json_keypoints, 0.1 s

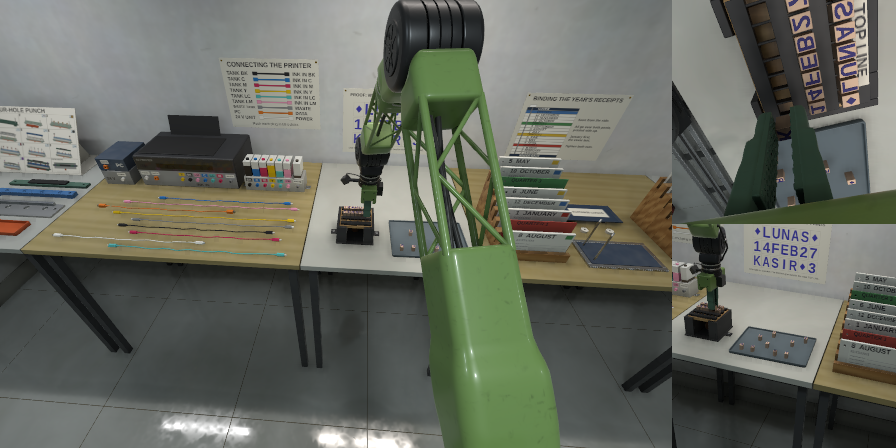R 893 157 110, 0 0 -100, 100 -1 0, 13. Base. Camera 24 201 794, 76 5 -64, 7 -100 0
{"arm": {"points": [893.8, 156.6, 229.5, 877.0, 157.1, 109.6, 909.7, 156.8, 109.5]}, "base": [0.0, 0.0, 0.000]}

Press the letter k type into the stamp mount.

{"arm": {"points": [894.0, 156.6, 229.0, 883.5, 157.0, 109.1, 903.5, 156.8, 109.0]}}
